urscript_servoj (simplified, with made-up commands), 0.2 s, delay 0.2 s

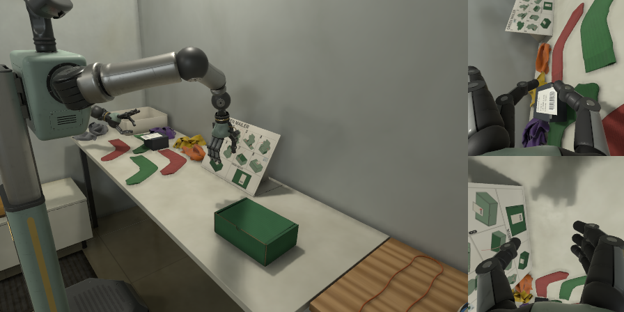R joints 109 42 -123 92 -66 10 -45, 593 -290 204, 9 0 -100, -99 -7 -9, 87, tips 0 -53 145, 23 52 146, 0 52 147, -23 51 147. L joints 5 84 -47 83 8 53 85, 498 450 154, 56 -77 -32, -50 -1 -86, 23, tips 0 22 145, 23 -102 130, 0 -19 147, -23 -102 129. Torso joints 807. Base. Camera -184 -1253 702, 60 70 -38, 76 -65 2
right: servoj([1.9100, 0.7300, -2.1406, 1.6074, -1.1562, 0.1667, -0.7846])
right: rq_move(79)
right: set_thumb([0.000, -0.053, 0.145])
right: set_index([0.023, 0.052, 0.146])
right: set_middle([0.000, 0.052, 0.147])
right: set_ring([-0.023, 0.051, 0.147])
left: servoj([0.0823, 1.4621, -0.8180, 1.4486, 0.1438, 0.9283, 1.4772])
left: rq_move(208)
left: set_thumb([0.000, 0.022, 0.145])
left: set_index([0.023, -0.102, 0.130])
left: set_middle([0.000, -0.019, 0.147])
left: set_ring([-0.023, -0.102, 0.129])
set_torso([0.807])
set_base([0.000, 0.000, 0.0000])

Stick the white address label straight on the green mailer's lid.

right: servoj([1.9098, 0.7331, -2.1414, 1.6071, -1.1548, 0.1672, -0.7877])
right: rq_move(77)
right: set_ring([-0.023, 0.052, 0.147])
left: servoj([0.0813, 1.4647, -0.8180, 1.4542, 0.1452, 0.9237, 1.4778])
left: rq_move(207)
left: set_index([0.023, -0.103, 0.129])
left: set_middle([0.000, -0.020, 0.147])
set_base([0.000, 0.036, -0.0004])
